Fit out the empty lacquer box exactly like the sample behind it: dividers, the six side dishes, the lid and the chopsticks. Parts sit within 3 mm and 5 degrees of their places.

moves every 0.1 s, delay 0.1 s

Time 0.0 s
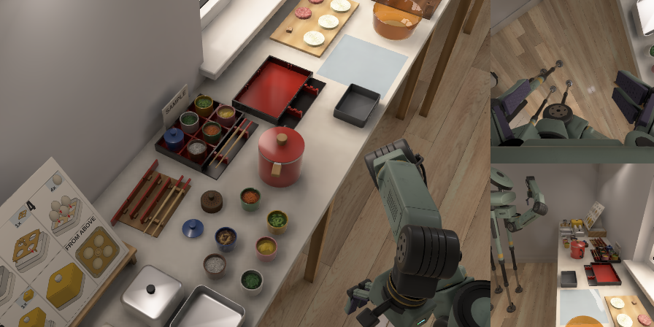C552 R558730335492599488446506584120e574720416

hold
R500498500
R500491500e500491500
R500483500e500482500
R500476500e500476500
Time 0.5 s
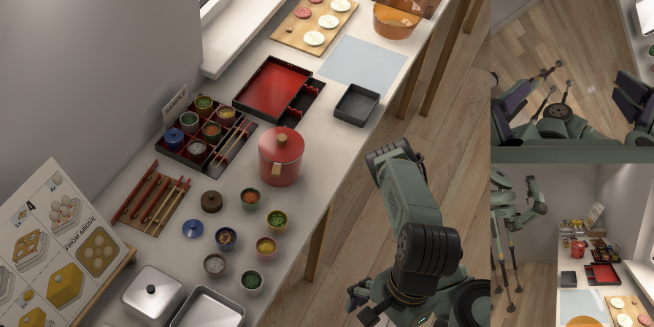C552 R558727335492599488446506584120e574716416

R500473500e500475498
R500473500e500475498
R500475499e500476499
R500478500e500478500
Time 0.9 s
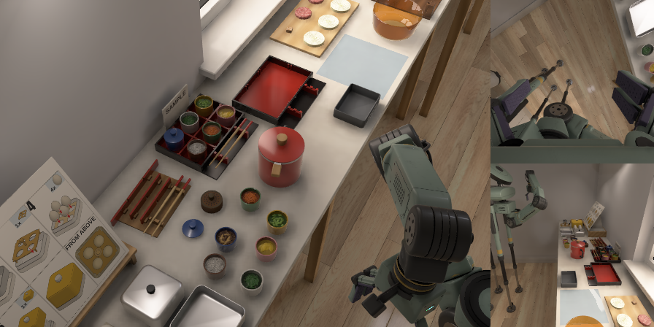C552 R558716335492599488446506584120e574706416

R500480500e500479500
R500482500e500480501
R500486500e500483503
hold
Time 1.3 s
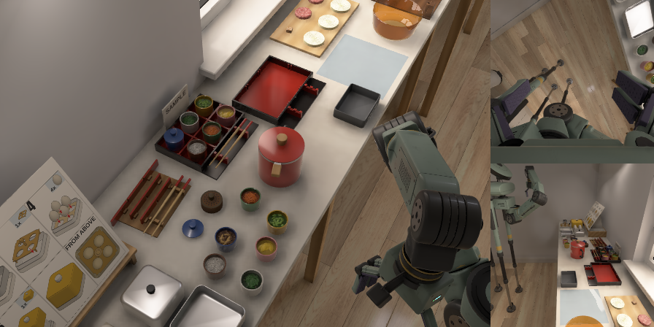C552 R558708335492599488446506584120e574698416

hold
hold
hold
hold
hold
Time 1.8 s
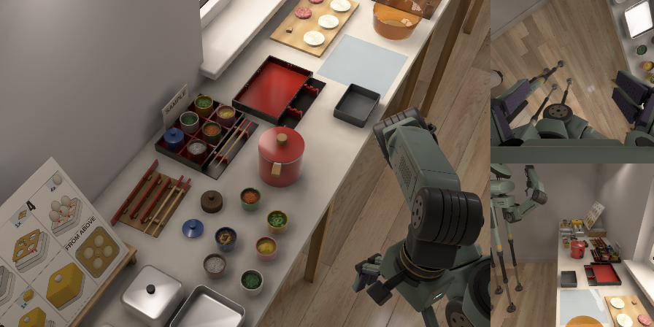C552 R558708335492599488446506584120e574698416

B502497500
B505493500
B508488500
B511483500
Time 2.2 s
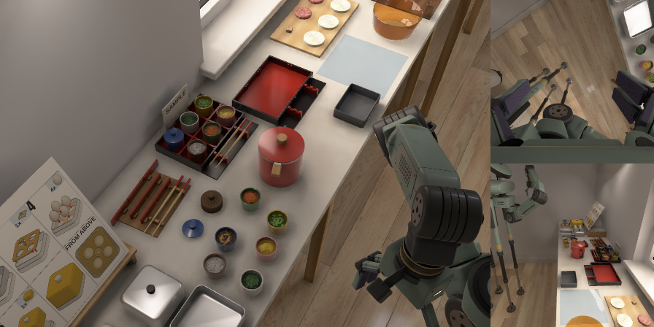C552 R558708337492599488446506584120e574698419

B514478500
B517474500
B519470500
B522467500
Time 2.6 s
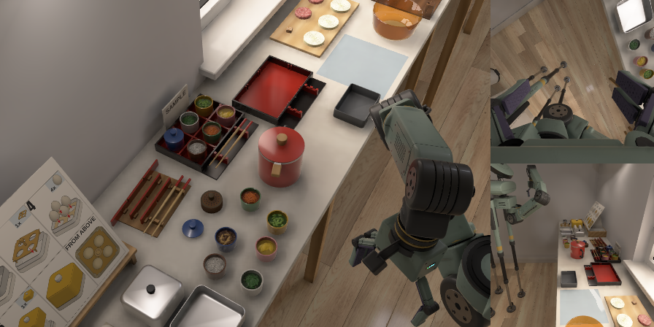C552 R558708349492599488446506584120e574698431

B525463500
B526461500
B527458500
B529456500
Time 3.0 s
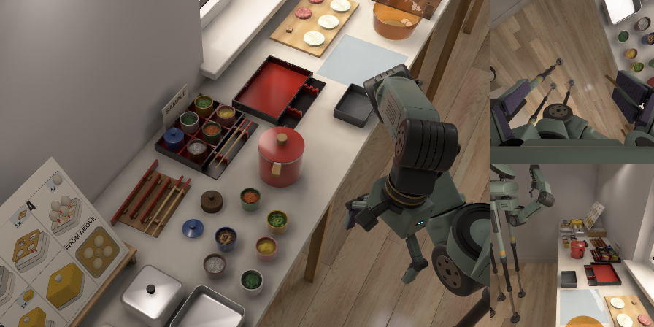C552 R557708368492599488446506584120e574698450

B530455500
B531453500
B530453500
B530454500
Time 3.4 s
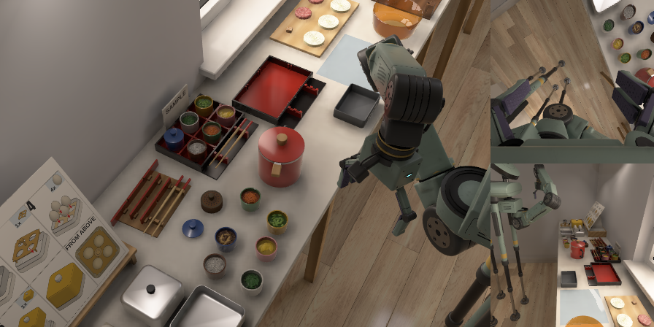C552 R557708391492599488446506584120e574698473

B529455500
B529457500
B527459500
B526461500
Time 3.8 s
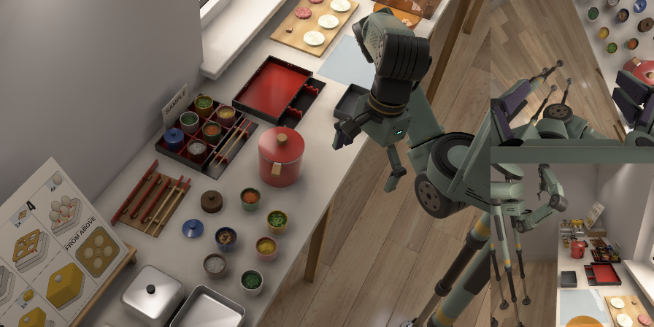C552 R557708413492599488446506584120e573698494

B524462500
B522466500
B520470500
B518474500
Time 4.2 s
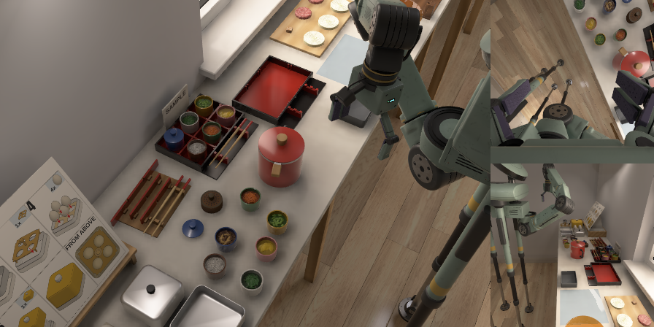C552 R557708430492599488446506584120e573698511

B514479500
B511483500
B508488500
B505492500
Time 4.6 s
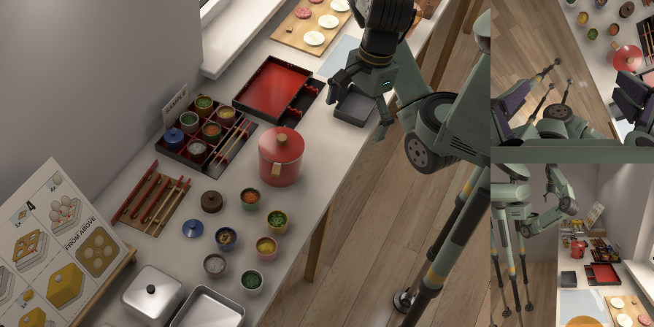C552 R557708439492599488446506584120e573698520

hold
hold
hold
hold
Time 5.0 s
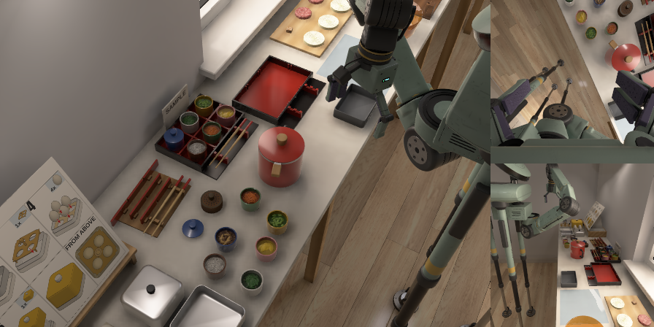C552 R557708439492599488446506584120e573698521

hold
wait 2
R498501499
R490502497497498500500e499502501
R476506494494496499500e498506503
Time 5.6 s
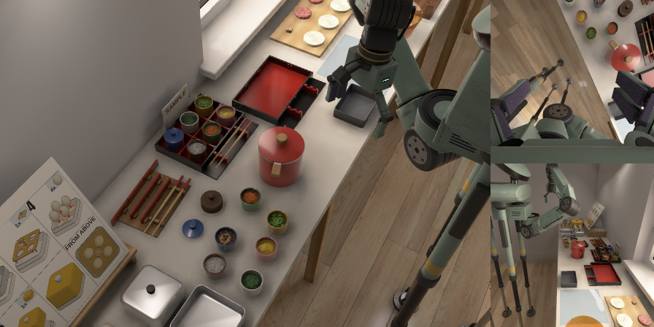C552 R556708439492599488446506584120e573698521

R460510492490495499500e496510505
R443516491488493501500e495513506
R430523494487492503500e495516508
R418531500486492506500e495520509
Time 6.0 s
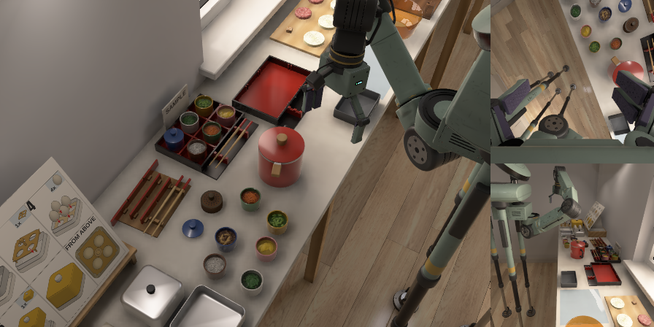C552 R538713436494596474439517577120e571703523

R413539509488493510500e495522510
R413546518491493513500e497522511
R417552526494494514500e498522511
R427553530497495514500e500520510
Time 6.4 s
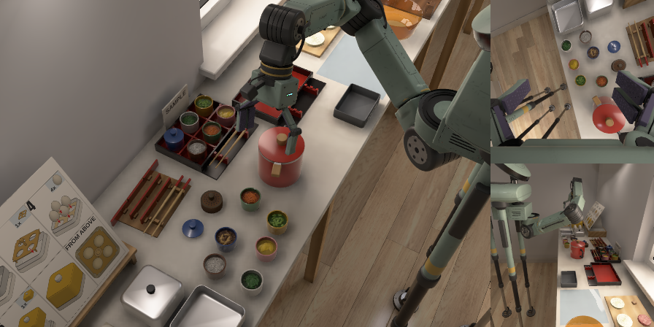C552 R504730440487590459429520567120e568711526

R440550531499496513500e501518508
R455543529501496512500e502514507
R471530521502498509500e502509505
R485516512e502504503
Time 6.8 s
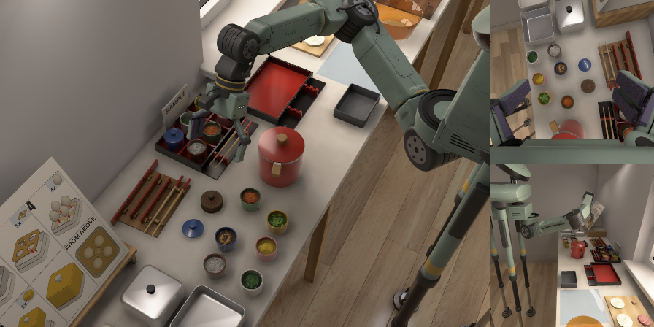C552 R481749451476587457422509562120e568717529

R495505504501500502500e501501501
Re501499500
hold
hold
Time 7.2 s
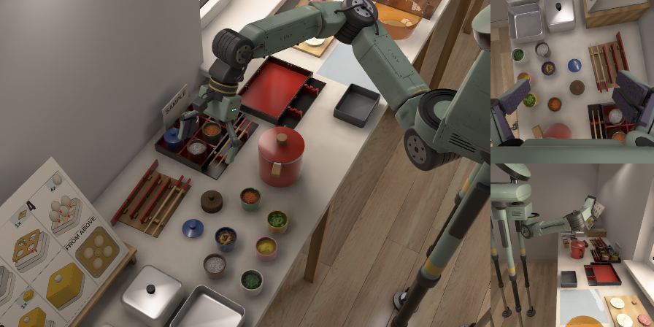C552 R479751453474587457421507562120e568718529

R494504501500500500460
R487510502499500501460
R478518504498498502460
R470524506497497503460
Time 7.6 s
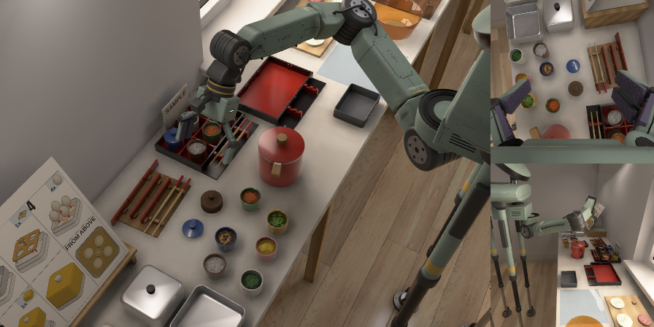C552 R476754454473586457421506561113e565721528

R464528507496496504460
R460532507496495505460
R459532507495494506460
R458533508495495506460
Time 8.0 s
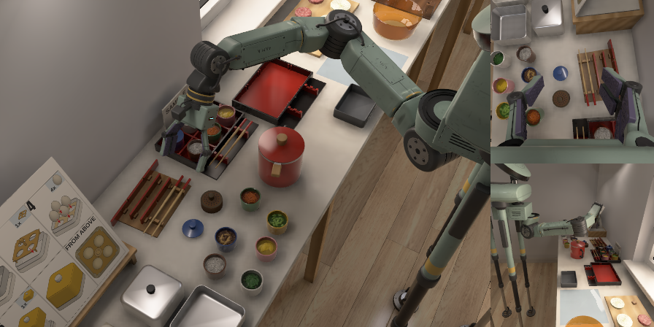C552 R461766456472582450417505555078e556733526

R458532508495495506460
R458533508496495506460
R457533508495495506460
R459532508495495506467
